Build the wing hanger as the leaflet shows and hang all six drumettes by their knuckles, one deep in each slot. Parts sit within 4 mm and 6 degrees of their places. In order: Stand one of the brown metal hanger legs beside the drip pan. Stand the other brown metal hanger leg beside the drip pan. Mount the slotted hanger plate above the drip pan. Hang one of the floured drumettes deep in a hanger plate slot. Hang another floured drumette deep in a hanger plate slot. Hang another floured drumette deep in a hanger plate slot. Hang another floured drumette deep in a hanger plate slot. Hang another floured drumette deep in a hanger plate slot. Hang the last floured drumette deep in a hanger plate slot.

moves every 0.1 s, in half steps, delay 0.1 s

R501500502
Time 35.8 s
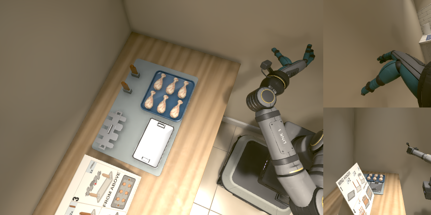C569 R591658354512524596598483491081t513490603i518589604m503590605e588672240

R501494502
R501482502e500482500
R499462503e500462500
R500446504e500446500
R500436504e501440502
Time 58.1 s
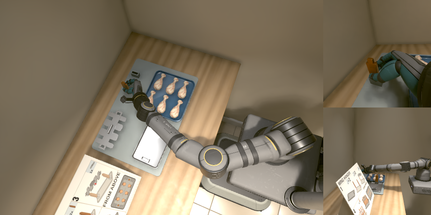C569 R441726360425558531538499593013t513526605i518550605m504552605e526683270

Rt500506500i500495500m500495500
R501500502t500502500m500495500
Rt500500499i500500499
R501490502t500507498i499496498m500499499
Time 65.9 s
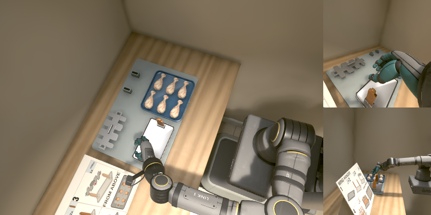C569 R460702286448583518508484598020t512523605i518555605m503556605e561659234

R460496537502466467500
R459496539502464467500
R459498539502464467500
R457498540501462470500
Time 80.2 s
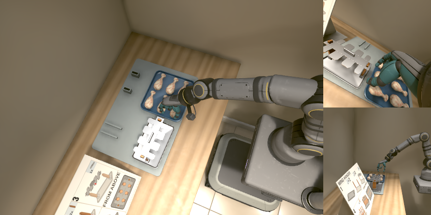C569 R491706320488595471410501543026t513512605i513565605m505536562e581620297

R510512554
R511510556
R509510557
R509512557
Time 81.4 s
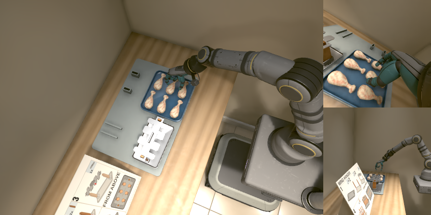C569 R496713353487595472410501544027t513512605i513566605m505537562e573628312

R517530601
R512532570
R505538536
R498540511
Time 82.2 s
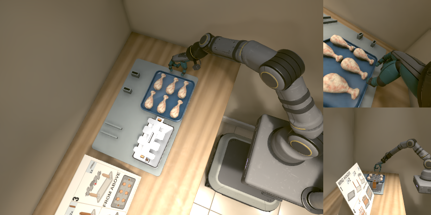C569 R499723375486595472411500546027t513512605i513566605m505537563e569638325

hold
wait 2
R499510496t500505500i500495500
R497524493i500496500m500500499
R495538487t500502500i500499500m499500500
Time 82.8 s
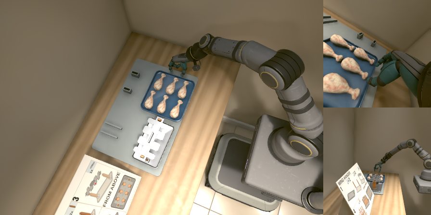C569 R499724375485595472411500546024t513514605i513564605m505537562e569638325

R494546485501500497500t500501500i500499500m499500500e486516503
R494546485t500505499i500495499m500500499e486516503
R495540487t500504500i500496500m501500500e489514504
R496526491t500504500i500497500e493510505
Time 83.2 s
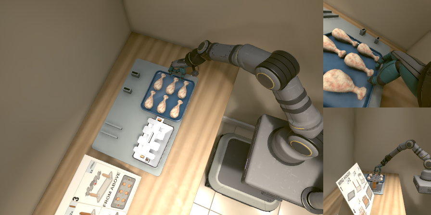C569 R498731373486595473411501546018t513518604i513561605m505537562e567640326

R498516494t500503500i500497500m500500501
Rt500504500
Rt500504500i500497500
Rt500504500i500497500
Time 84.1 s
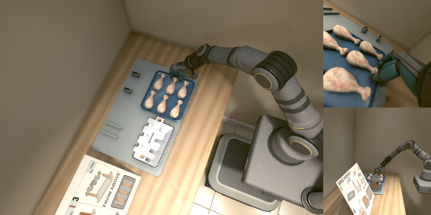C569 R498734371486595473411501546009t513525605i513556605m505536562e566642326

R498456494501502502500t500505499
R497442493499508503500m500500497
R497438493500516504500i500496499m500500497
R498440494498524505500
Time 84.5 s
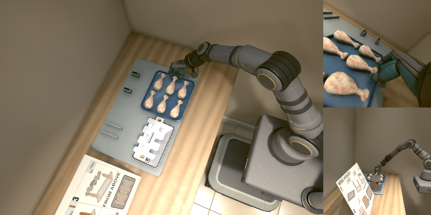C569 R498730371486595473412500547008t513526604i513555605m505537560e568638324

R500444494497534508500m500500498
R500444494495540510500
R498442490496544512500
R499438485496546512500
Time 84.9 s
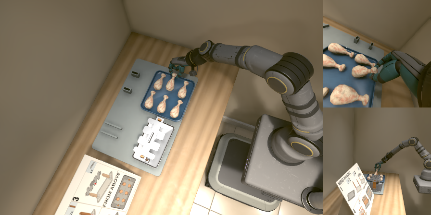C569 R497719370477594475421497562007t513526604i513555605m505537557e571632318

R499434468495546515500
R498430445494546517500
R497426420493542520500
R499424402491540521500
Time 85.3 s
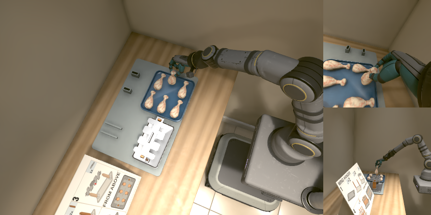C569 R496710367465592479438494578007t512526604i513555605m505537556e577625310

R498426389490538523500
R496432384490538523500
R496446377490538525500
R497466375490538525500
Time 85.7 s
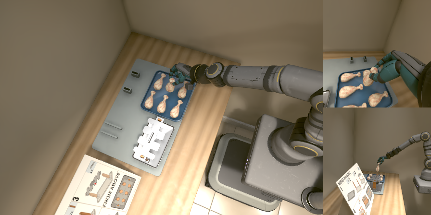C569 R495697351450585485459492591007t512526604i513555605m505537556e588618297

R495480369492540523500
R492490368491542521500
R491496364492544512500
R492500362493546505500
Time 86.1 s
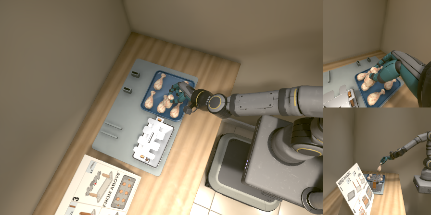C569 R494691327435576495484493598007t512526604i513555605m505537556e595616291

R491502360493546498500
R491502358493546494500
R491502358493546492500e411524487
R491502360493546492500
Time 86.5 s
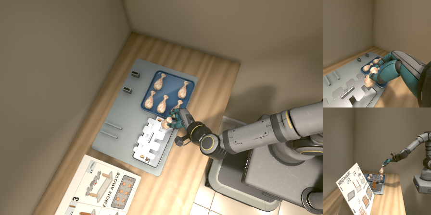C569 R492690305434574509510497599007t512526604i513555605m505537556e588618288

R494512372493542492500
R494530395493536494500
R497556424496526495500
R496584456
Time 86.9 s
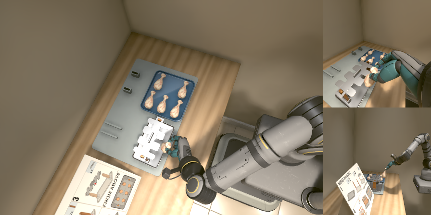C569 R491692283441578522534500594007t512526604i513555605m505537556e572624284

R492594484499508498500
R482586503
R471564513
R463542521
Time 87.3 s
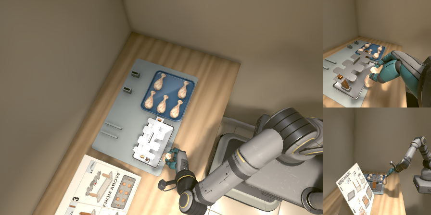C569 R490705278444579525540499591007t512526604i513555605m505537556e561631281

R467522519
R478510515
hold
hold
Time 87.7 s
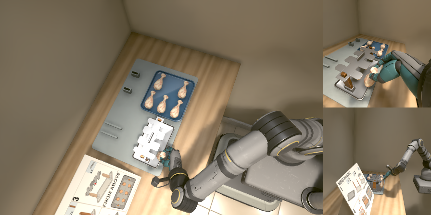C569 R485712280444579525541500591007t512526604i513555605m505537556e557635281

hold
hold
R488500502
R476500505
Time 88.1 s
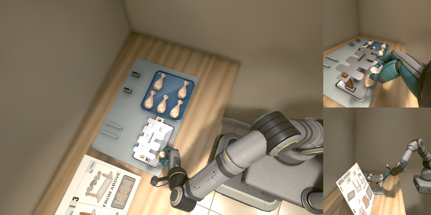C569 R484712281444579525541500591007t512526604i513555605m505537556e557636281

R464500512
R459500516499498503500t501504499m500501499
R458500520
R460500519
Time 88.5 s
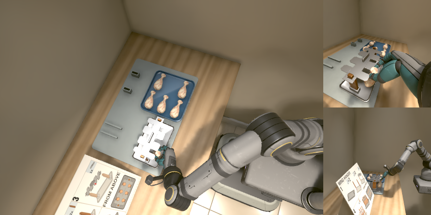C569 R480712281444579525541500591007t512526604i513555605m505537556e554638281

R470504516500500500500
R479506512t501503499i500497499
R490508506t500501500i500499500
Rt500499500i500501500
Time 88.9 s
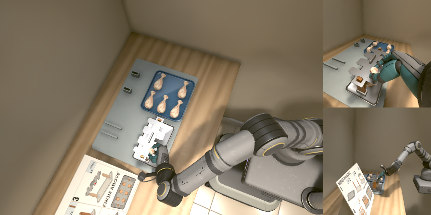C569 R474713284443579525540500592008t513526604i513555605m505538556e552641282

Rt500499500i500501500
R501502502t500498500i500502500
Rt499497500i500502500
Rt499492500i500505500m500500501
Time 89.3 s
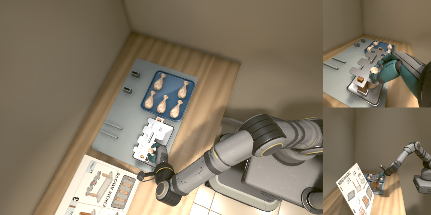C569 R473713284443579525540500592009t513525604i513557605m505538556e551642282

Rt499490500i500507500m500499504
Rt499490500i500507500
R506494500t499492500i500506500m500500504
R516480496m500500503
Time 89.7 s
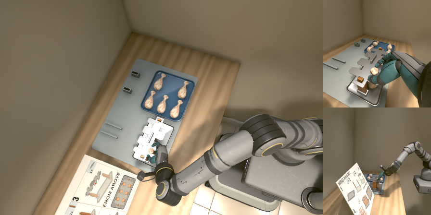C569 R473714284443579525540500592018t513519604i513562605m505537558e551642282

R525468497501498497500t499495500
R529462504502494495500t500500501i500498500m500500502
R527468520505488490500t500502500
R524476536508480482500t500503500
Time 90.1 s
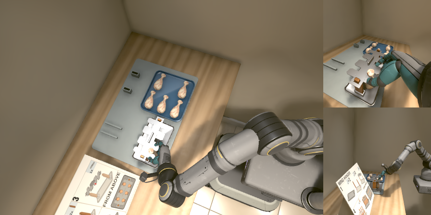C569 R476710284444579524539499592027t512512604i513566605m505537562e554638282

R522482552510474475500
R522486562510468470500
R524486568512466470500t500501500
R525488570514464469500
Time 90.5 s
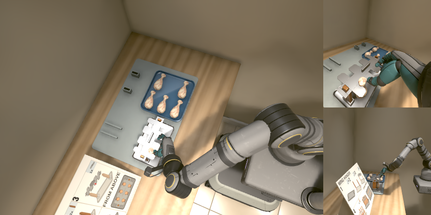C569 R480707290451584521526491596024t513514604i513564605m505537562e559632286

R525488570514464469500
R525492572513464467500
R523498572513464467500
R523506571513464467500
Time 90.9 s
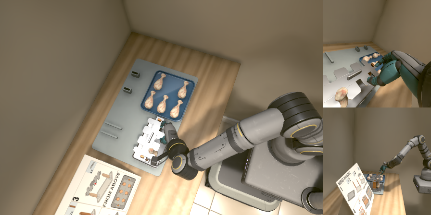C569 R484705300460590519506482598023t513515604i513564605m505537562e566627290

R523512571513464467500
R525516570513464467500
R525518570514464469500
R524522568514464469500
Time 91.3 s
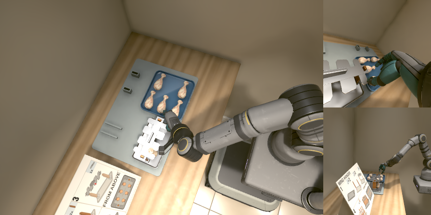C569 R488706312474595519482476595023t513515604i513564605m505537562e571624294

R524522568514464469500
R524524568513464467500
R524522568513464467500
R524522568513464467500
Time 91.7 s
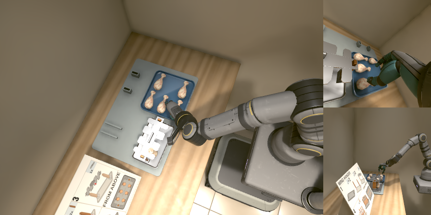C569 R492710323487596523458474587023t513515604i513564605m505537562e574623296

R524522568514464469500
R524522568514464469500
R524524568514464469500
R524524568513464467500
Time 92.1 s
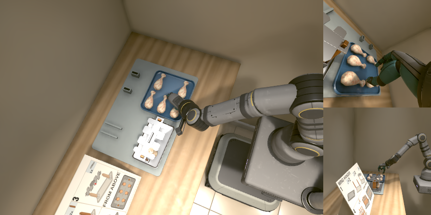C569 R496714334499596529437477574023t513515604i513564605m505537562e575623299

R524524568513464467500
R524524568513464467500
R525524565514466469500
R524522563512466470500
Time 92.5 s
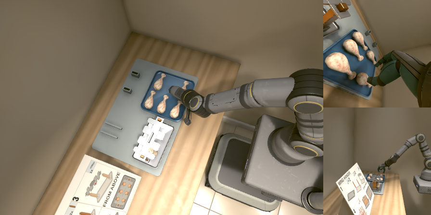C569 R501718347511592539418487555023t513515604i513564605m505537562e575624303

R522522558512470474500
R520526552508474477500
R516532543507482484500
R514536535
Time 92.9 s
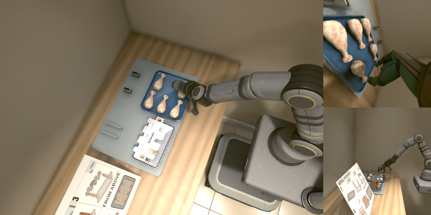C569 R505722357518586547408498539023t513515604i513564605m505537562e574625306

R510532526
R506520515
R502510506
hold
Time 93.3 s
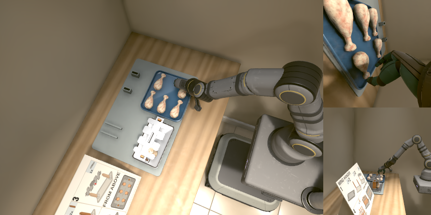C569 R507727361519585550406501535023t513515604i513564605m505537562e572628310

hold
hold
R504514509t500502500i500498500
R506526517
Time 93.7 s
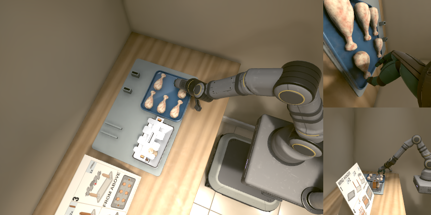C569 R507727362519585550406500535023t513515604i513564605m505537562e571628310

R509538522t500505500i500496500m500500497
R509538522t500504500m500499500
R506528517t500504500i500497500m500500501
R504516511t500504500i500497500
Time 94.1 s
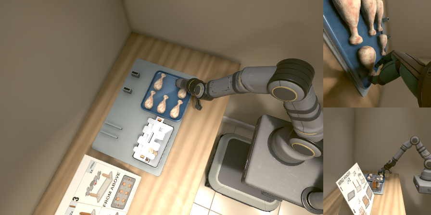C569 R508733365519585550406500535017t513519604i513560605m505536561e570630313

Rt500504500i500497500
Rt500504500i500497500
Rt500504500i500497500
Rt500504500i500497500
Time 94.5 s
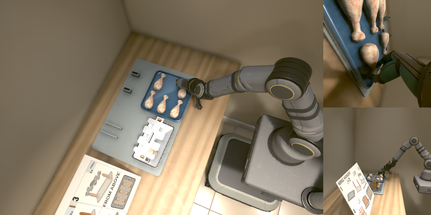C569 R509735366519585550406500535012t513523604i513557605m505537563e569631315

Rt500504500i500497500
Rt500501500i499500500
R500490500t500504499i500496499m500500498
R499474496m500500497
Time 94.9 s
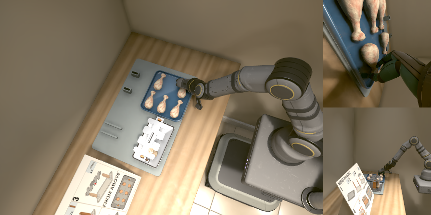C569 R509735366519585550406500535009t513525605i513556605m505537563e569631315

R498454494499502503500t500505499i501494499
R497440493498506505500m500500497
R498436494495512510500
R499440496492520518500t500505498m500500497
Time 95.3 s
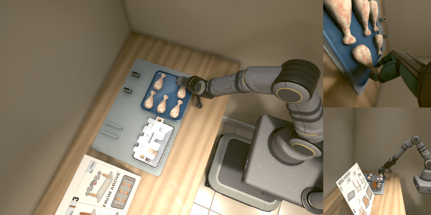C569 R509727365518585549407499537007t513526605i513555605m505537559e571628311

R499444496490526523500
R499444498487532528500
R500442496488534530500
R499442492488536530500
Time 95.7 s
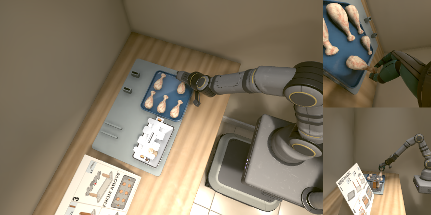C569 R508718364513590541414490550007t513526604i513555605m505537557e576624307

R497444480488538530500
R494448462489540528500
R490452440491542527500
R487454421492542524500
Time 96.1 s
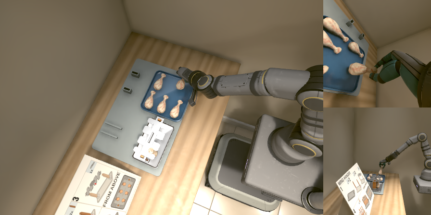C569 R507709360505594533430480568007t513526604i513555605m505537557e581621303

R485458410492544523500
R485460405492544523500
R484460403493544520500
R484460403493544520500
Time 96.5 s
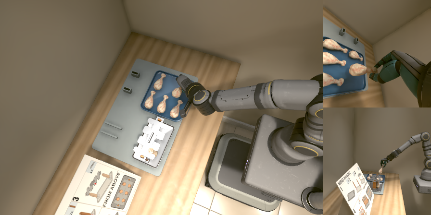C569 R505702345500596528452475584007t512526604i513555605m505537557e583619297

R484460403492544523500
R485462405490542525500
R486464409492540529500
R489466414491536531500
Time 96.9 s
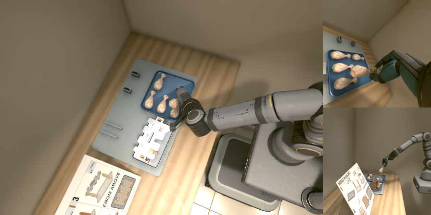C569 R502696331495597525475475593007t512526604i513555605m505537557e583619294

R488466419489532534500
R490468423490530536500
R490470424489530538500
R490470424490530540500
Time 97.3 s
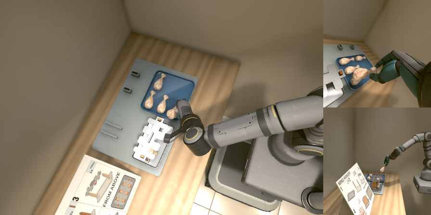C569 R500690315479595522501478598007t512526604i513555605m505537557e583619291

R490470424490528540500
R493470426492528540500
R491472426491528538500
R491474426489528538500
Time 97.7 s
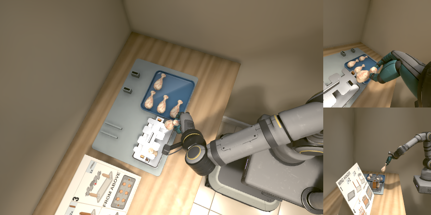C569 R498685302461589522521486597007t512526604i513555605m505537557e583619289

R491486431490526536500t502505500m500500499
R492506441491524531500
R494536455494518524500
R495572470496512517500
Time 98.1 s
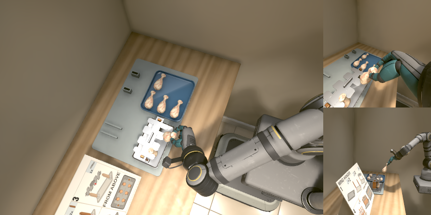C569 R496684291447582524537497593007t513526605i513555605m505537556e580620286

R498600484497506510500
R500618494
R494614502
R484598508
